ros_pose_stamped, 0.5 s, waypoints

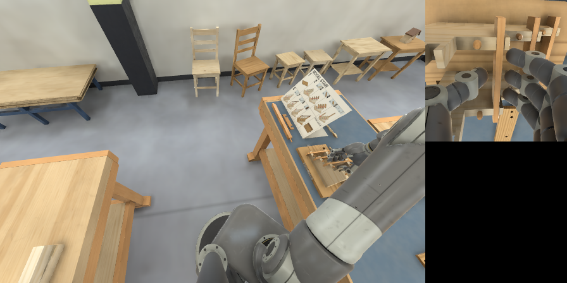R 682 -134 131, 8 8 -99, 69 71 11, 21, tips 0 -23 175, 30 21 178, 0 21 178, -30 21 178. Base. Camera -5 200 868, 42 33 -84, 62 -78 0
pose: {position: {x: 0.6817, y: -0.1338, z: 0.1306}, orientation: {x: 0.375, y: 0.926, z: 0.050, w: 0.022}}
gripper: {position: 0.0211}
thumb: {thumb_x: 0.0000, thumb_y: -0.0230, thumb_z: 0.1755}
index: {index_x: 0.0303, index_y: 0.0209, index_z: 0.1778}
middle: {middle_x: 0.0000, middle_y: 0.0214, middle_z: 0.1778}
ring: {ring_x: -0.0303, ring_y: 0.0213, ring_z: 0.1776}
base: {forward: 0.0000, left: 0.0000, turn_left: 0.000}

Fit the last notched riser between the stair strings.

pose: {position: {x: 0.6817, y: -0.1331, z: 0.1526}, orientation: {x: 0.375, y: 0.926, z: 0.050, w: 0.022}}
gripper: {position: 0.0230}
thumb: {thumb_x: 0.0000, thumb_y: -0.0243, thumb_z: 0.1754}
index: {index_x: 0.0303, index_y: 0.0215, index_z: 0.1778}
middle: {middle_x: 0.0000, middle_y: 0.0218, middle_z: 0.1778}
ring: {ring_x: -0.0303, ring_y: 0.0222, ring_z: 0.1776}
base: {forward: -0.0001, left: 0.0000, turn_left: 0.000}
